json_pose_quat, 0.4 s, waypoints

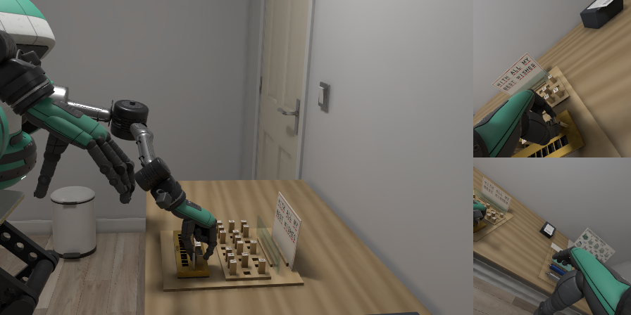R 338 -480 339, 0 0 -100, 100 0 0, 96, tips 15 -12 123, 21 106 124, 4 106 125, -13 107 122, -28 104 102. L 523 -96 52, 2 0 -100, -100 -9 -2, 6, tips 15 -33 125, 16 -62 125, 7 -45 62, -10 -42 56, -22 -41 51. Base. Camera 470 -1180 579, 11 96 -26, 99 -11 4
{"right": {"position": [0.338, -0.480, 0.339], "rotation": [0.000, -0.707, -0.707, 0.000], "gripper": 0.096, "thumb": [0.015, -0.012, 0.123], "index": [0.021, 0.106, 0.124], "middle": [0.004, 0.106, 0.125], "ring": [-0.013, 0.107, 0.122], "little": [-0.028, 0.104, 0.102]}, "left": {"position": [0.523, -0.096, 0.052], "rotation": [0.007, -0.737, 0.676, -0.005], "gripper": 0.006, "thumb": [0.015, -0.033, 0.125], "index": [0.016, -0.062, 0.125], "middle": [0.007, -0.045, 0.062], "ring": [-0.010, -0.042, 0.056], "little": [-0.022, -0.041, 0.051]}, "base": [0.000, 0.000, 0.000]}

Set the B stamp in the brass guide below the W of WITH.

{"left": {"position": [0.524, -0.093, 0.064], "rotation": [0.007, -0.722, 0.692, -0.005], "gripper": 0.008, "thumb": [0.015, -0.032, 0.125], "middle": [0.007, -0.044, 0.070], "ring": [-0.010, -0.040, 0.062], "little": [-0.022, -0.040, 0.054]}}
